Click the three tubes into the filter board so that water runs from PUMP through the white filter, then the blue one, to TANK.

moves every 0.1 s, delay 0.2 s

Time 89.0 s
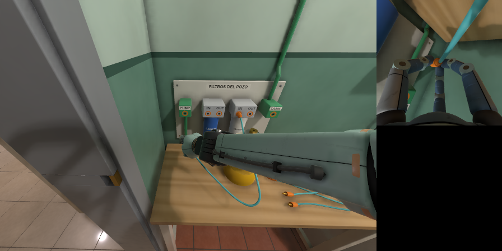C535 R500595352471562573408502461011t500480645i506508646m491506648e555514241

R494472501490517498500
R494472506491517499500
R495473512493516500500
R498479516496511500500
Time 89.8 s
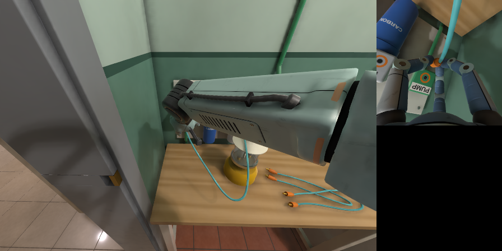C535 R498575359498575567400500497011t500480645i506507646m491506648e550516247

hold
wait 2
R500500500
hold
R499494502
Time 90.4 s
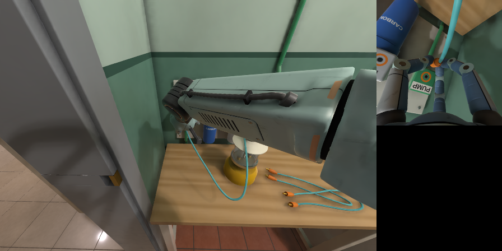C535 R498575359498574567400500497011t500480645i506507646m491506648e550516248

R498488503501500500500
R498485505
R498485507502500499500
R498490508
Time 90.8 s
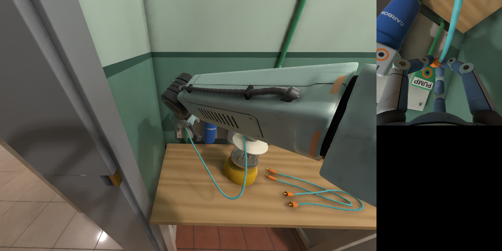C535 R497572360498574568400500496011t500480645i506507646m491506648e550516248

R499495509501500500500
R500498508
R500499505
R500500503
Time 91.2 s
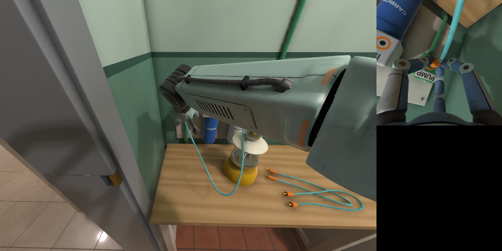C535 R497568364498573569400501496011t500480645i506507646m491506648e548517250

R500500504
R500500504
R500500504
R500501504
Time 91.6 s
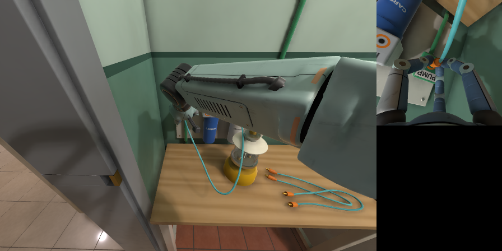C535 R497568366498572569400500497011t500480645i506507646m492506648e548517251

R500501505
R500501506
R501501506
R500501506
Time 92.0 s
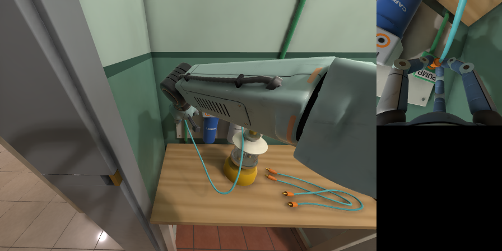C535 R497568366498573569400500497011t500480645i507507646m492506647e547518252

R498500505
R499501506
R500501506
R500501506
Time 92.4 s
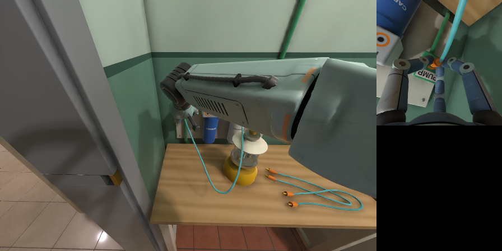C535 R497568367498573569400501497011t500480645i507507646m492506647e547518253

hold
R499501506
hold
hold
hold
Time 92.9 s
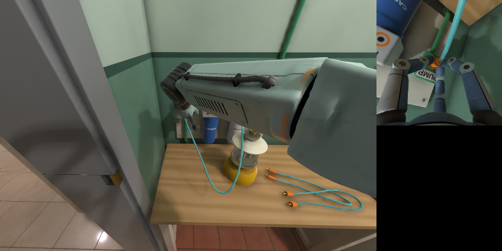C535 R497568368498573569400501497010t500480645i507507646m493506647e546518253

Rt500502498i500497500m501500500
Rt500493499m500500501
Rt500495498i499497500m499500500
Rt500494498m500499500
Rt500491500i499498500m499499499
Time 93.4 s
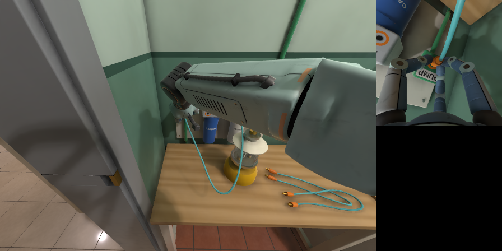C535 R497568368498573569400500497014t500476644i509506647m494507647e546518253

Rt500494502
Rt500497502i499498500
Rt500501501
Rm501500501
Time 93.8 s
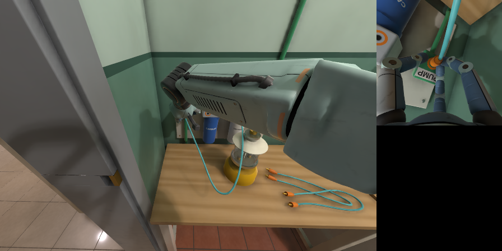C535 R497568369498572569400500496018t500468645i508505647m493506646e546518253

Ri500498500m502500501
Rm503500501
Ri500497500m501500500
hold
R499501498495501500500m499500499
R498501496491502500500
R497501495489503500500
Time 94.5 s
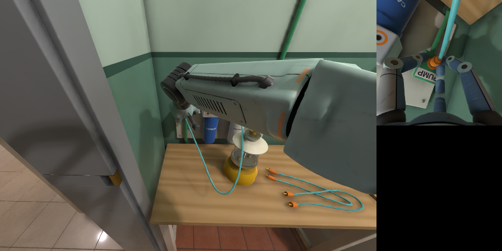C535 R497568368498573568400500497017t500469645i509504648m494507647e546518253

R498500493489502500500
R500501492489502500500i500499500
R502501492490502501500t500498501m499499500
R501501495493501501500
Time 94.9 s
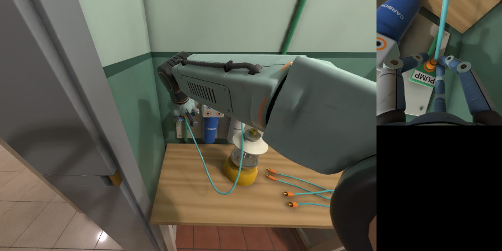C535 R496568365500583556400500500017t500469645i509502648m494507647e543521257

Rt500498501m498499500
hold
Rt500499501
hold
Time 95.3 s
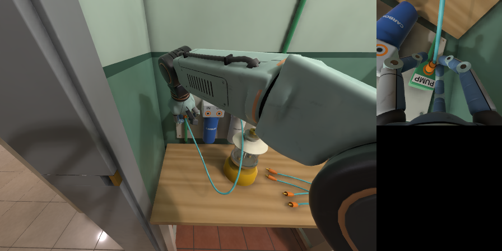C535 R496569363500587549400499501019t500467646i509502648m492505647e542522259

hold
Rt500509500
Rt500506502
Rt500513497
Rt500514495
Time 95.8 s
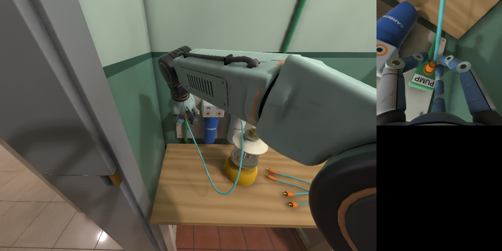C535 R496569363500587549400499501017t500471647i509502648m492505647e542522259

Rt500515495
R500500499t500512496m500499500
Rt500512496m500496499
R500500500t500512495m501492498
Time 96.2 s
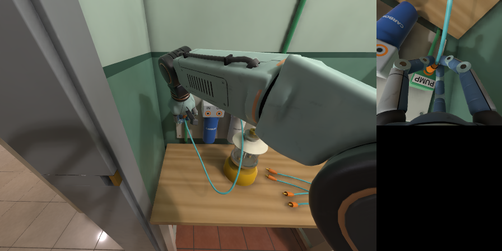C535 R496569363500587549400499501010t500483645i509502648m491508647e542522259

Rm502489497
Rt500511495m504488496
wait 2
R501500501
R502499502
R503499503
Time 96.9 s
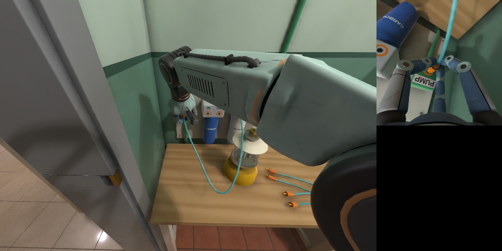C535 R496569363500587549400499501009t500486645i509502648m490509648e542522259

R502499504
R502499505
R501500506
hold
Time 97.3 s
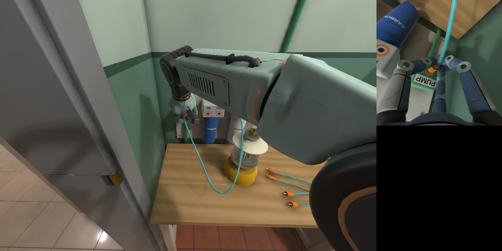C535 R497569364500587549400499501008t500486644i509502648m492510647e542522260

Ri500499500
R501500505i500498500
Rm501487497
hold
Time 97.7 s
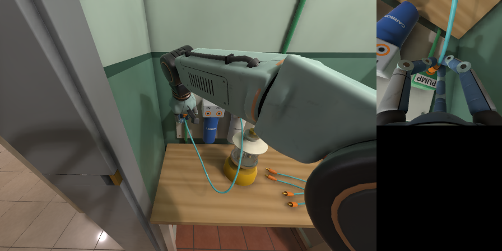C535 R497569364500588548400499501008t500487644i510502648m492510647e542522260

hold
R501501505
R502501505
R502501505
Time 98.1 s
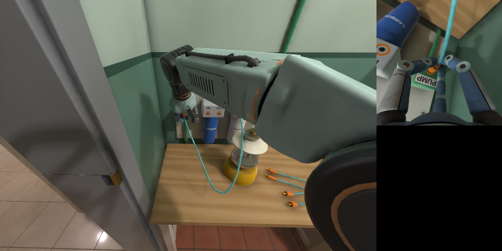C535 R497568364500588548400499501008t500487644i510500649m493510647e542522260

hold
R501501507
R501501508
R501501509
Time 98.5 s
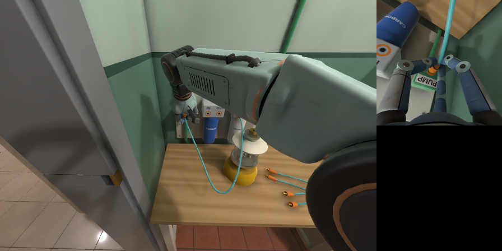C535 R498569365500588548400499501008t500487644i510500649m493510647e542522260

R500501510
R500501511
R500501511501500499500
R499500511i499499500m499490499
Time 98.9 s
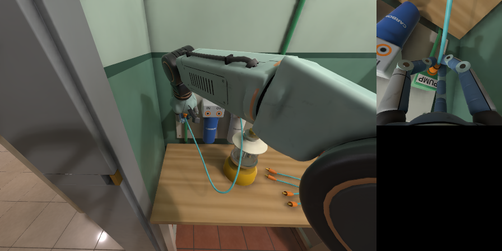C535 R498569366500588548400499502008t500486644i511500649m495510646e542523261

Ri499498500
R500501508t500506497
hold
R500501507i500498500
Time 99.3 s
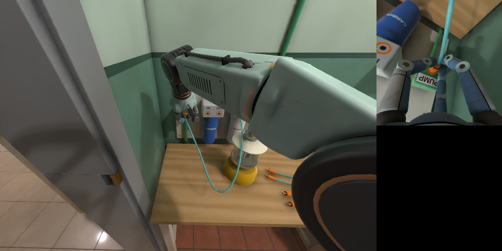C535 R498568366501588548400500502008t500487644i510500649m495511647e541523262

R500501504
R500501500
R500501498
R500500497
R500500497m501490498
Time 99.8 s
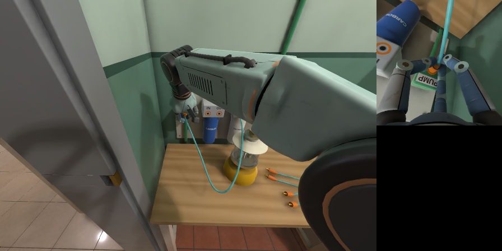C535 R498568365501587549400500502009t500486644i511498649m494510647e541523261

Rm502490497
Rm504490497
Rm504490497
Rt500493500i499507500m499493498
Rt500495498m498492498
Rt500494498i499506499m497492498
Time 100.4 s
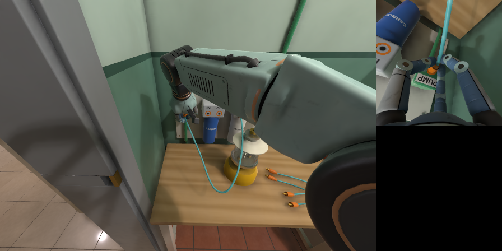C535 R498568365501587549400500501010t500486644i511498649m492510648e542522260

Rt500493499i498502498m500491497
Rt500490501i498500498m502490496
Rt500489502i497498497m504488495
Ri497498497m505488495
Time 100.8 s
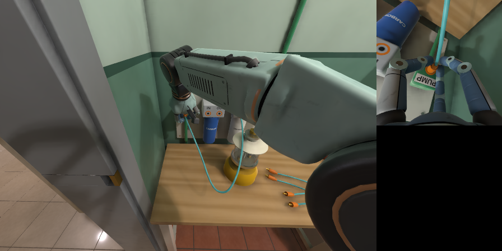C535 R497569364501587549400500501014t500478643i508505648m490508648e542522260

Ri497498497
Rm504489496
hold
Rm503489497
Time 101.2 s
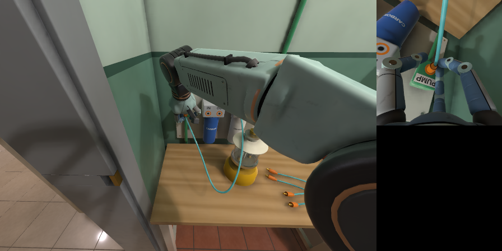C535 R497569364501587549400500501017t500467644i505502644m490507647e542522260

Ri499500500
Rm503489497
R503498498m504489496
R506491489501500501500m505488495
R511482480502499501500
R525476474508497499500
R538478475514495496500
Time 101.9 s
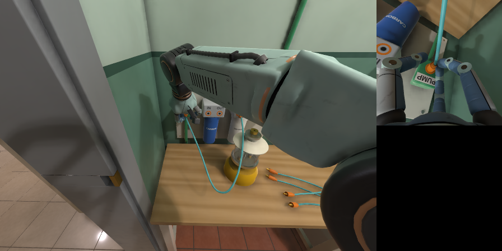C535 R498567361500587550400499501016t500467644i504502645m492505647e543521258

R544483479519493493500t500498501
R547489483523491491500t500498502
R550494485524490489500t500498501
R552497485522489488500t500499501
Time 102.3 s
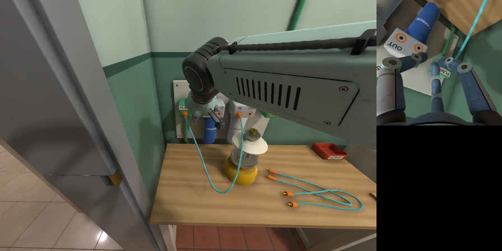C535 R514558353500573568401507492016t500467645i505503645m493495643e557513239

R555501486520489485500
R556503486518491484500
R543504488512493487500t500499500
R527504492506496491500
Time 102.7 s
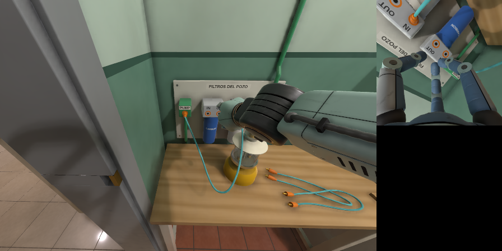C535 R538556347499547589407531482017t500465646i505503645m494494643e565512213

R523503495504497492500
R523503496503497493500
R524502496503498493500
R530504493502497491500
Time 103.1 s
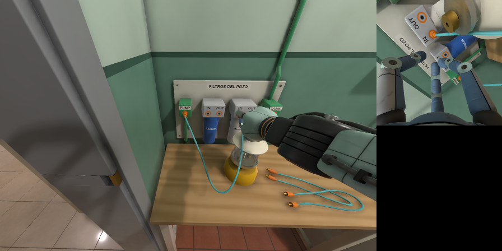C535 R551558344498537593413545480017t500464646i505503645m494494643e559512202

R537507490500495489500
R542509488498495488500
R548511488495494487500
R555514486491492487500
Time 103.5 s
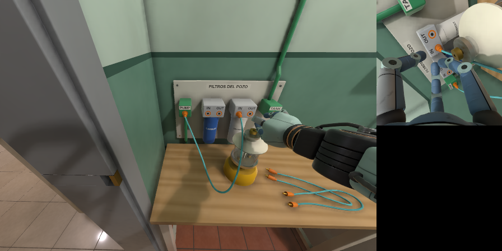C535 R565560341497536593422558475017t500464646i505503645m494494643e548513201

R557517485486491490500
R556518484483490494500
R556520483481489498500
R556522482480487501500
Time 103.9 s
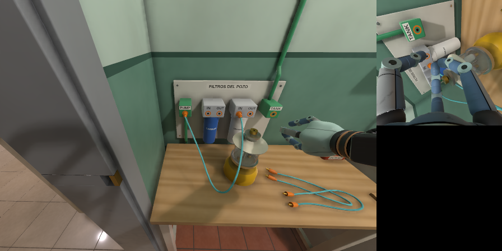C535 R588566334492551586437564456017t500464646i505503645m494494643e537513215

R554523483479486504500
R553525482477485506500
R551528482477484508500
R549531482479485509500
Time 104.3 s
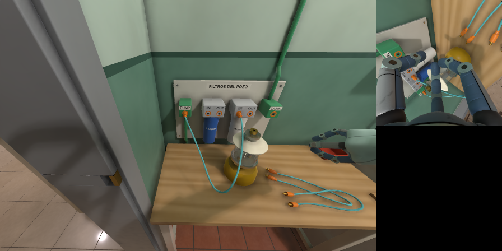C535 R611576326475573563447545428018t500464646i505503645m494494643e551513237

R546534482481488509500
R542535482484493509500
R534535484490499508500
R525533488495503506500
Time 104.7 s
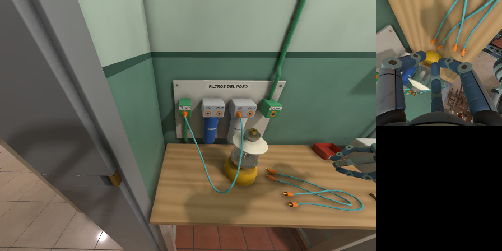C535 R632590316455583532460513409018t500464646i505503645m494494643e581522254

R515528491496503505500
R508522496497502504500
R504513498
hold
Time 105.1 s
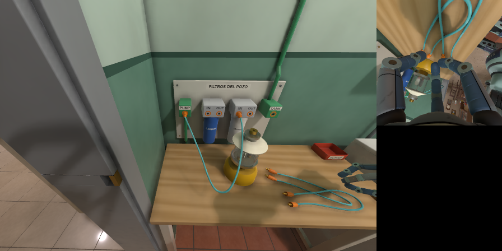C535 R641604311447581526457501410018t500464646i505503645m494494643e597532258

hold
hold
R488500505500500501500t500509501i513507502m490512503
R476500509t500509500i518511501m483518503
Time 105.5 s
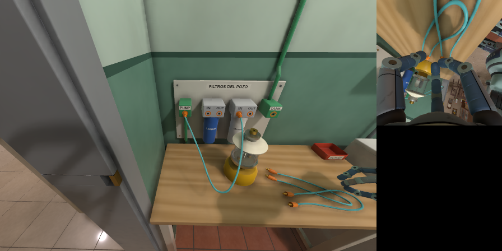C535 R642606311447581526456500410018t500464646i505503645m494494643e599533259

R466500512501500502500t500508500i516509501m484517503
R461502513502500503500
R459504515502500504500
R458505515501500505500
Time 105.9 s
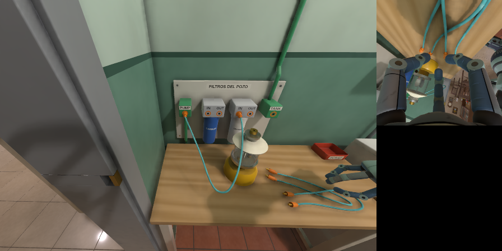C535 R631606315445579527456500410033t500473647i520512646m480511646e593530259

R459507514502500505500
R460508514502500505500
R464508513502500505500
R468509511502500504500
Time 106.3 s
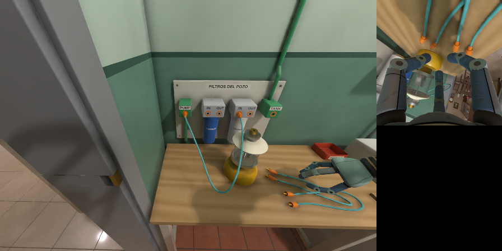C535 R612609321440575529456499410037t500474647i523513646m477513647e585526260

R475509509502500504500
R482507507501500503500
R491505504
hold
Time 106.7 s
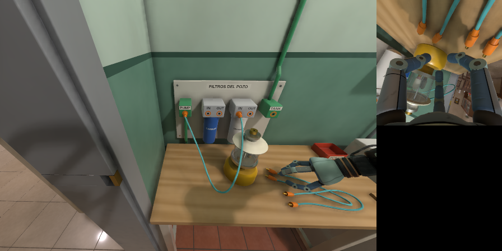C535 R599612326435570530456499410037t500474647i523513646m477513647e580525261

hold
hold
Rt500491500i496498501m504498501
hold
Ri496498501m504498501
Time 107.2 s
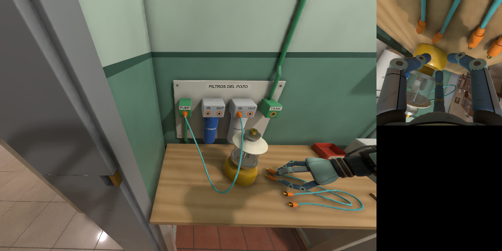C535 R598613326435570530456498410037t500473647i523513646m477513647e580525261

Rt500497500i496498501m504497501
Ri495497501m504497501
Ri495497500m505497500
Ri493496498m506497499
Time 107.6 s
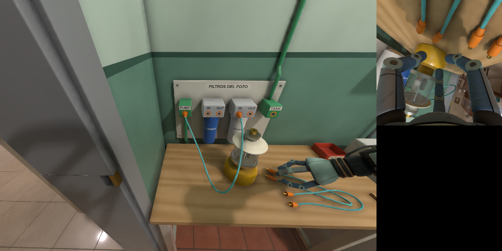C535 R598613326435570530456498410036t500465647i518510648m481511648e580525261

Ri492496497m507496498
Ri493496497m506497498
Ri493496498
Ri495497498
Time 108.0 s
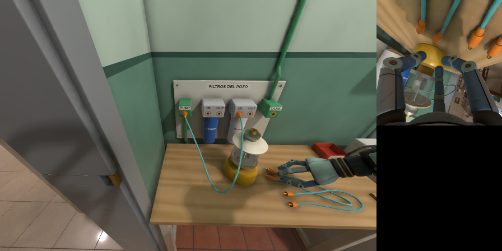C535 R598613326435570530456498410025t500464647i510506646m488507647e580525261

hold
R499501501500501500500
R497507504499505498500
R494514506498508495500
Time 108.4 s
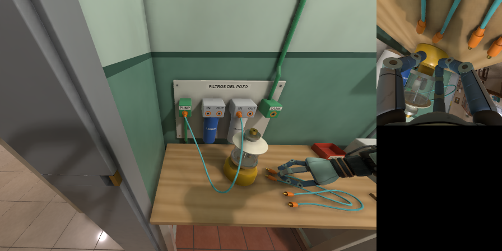C535 R598613327435570531456498410019t500464647i505503644m490505647e580525261

R493519506498508495500
R495520505498507496500
R498520504
R499517502
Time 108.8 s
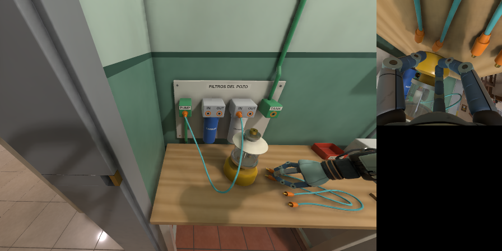C535 R596620329442574535447499415019t500464647i505503644m490505647e577524260

R499513500500500499500
R499509500
hold
Ri499499500
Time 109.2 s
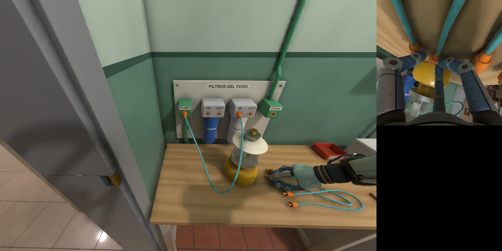C535 R595626330444575536445499416019t500464647i505503644m490505647e578526262

hold
hold
hold
hold
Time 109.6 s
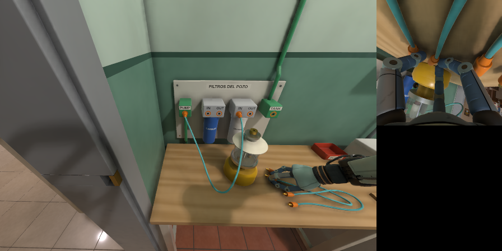C535 R595627330445575536445499416019t500464647i505502645m490505647e578526263

hold
R500501500499500501500
R500501500498500502500
hold
hold
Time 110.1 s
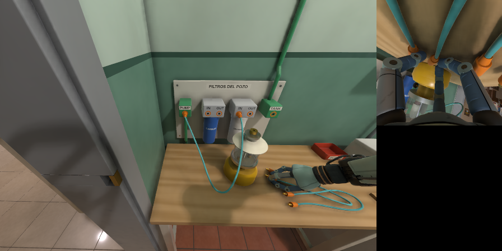C535 R595627330444575535445499416019t500464647i505502645m490505647e579526263

hold
Rt500501499
Rt500510500
Rt500504503
